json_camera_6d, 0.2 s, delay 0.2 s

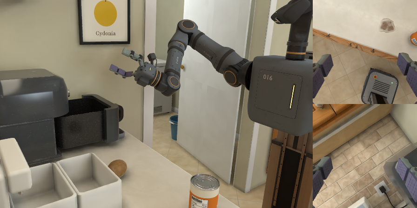R -143 -160 975, -85 -40 -35, -49 36 79, 106. L 425 17 572, -34 92 -19, -82 -18 55, 106. Camera 497, 3 -96 -28
{"right": {"position": [-0.143, -0.160, 0.975], "rotation": [0.190, -0.845, 0.500, -0.493, 0.358, 0.793], "gripper": 0.106}, "left": {"position": [0.425, 0.017, 0.572], "rotation": [-0.470, -0.339, -0.815, -0.816, -0.184, 0.548], "gripper": 0.106}}

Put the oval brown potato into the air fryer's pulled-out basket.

{"right": {"position": [-0.081, -0.108, 0.844], "rotation": [-0.187, -0.954, 0.232, -0.904, 0.260, 0.339], "gripper": 0.106}, "left": {"position": [0.425, 0.017, 0.572], "rotation": [-0.470, -0.339, -0.815, -0.816, -0.185, 0.548], "gripper": 0.106}}
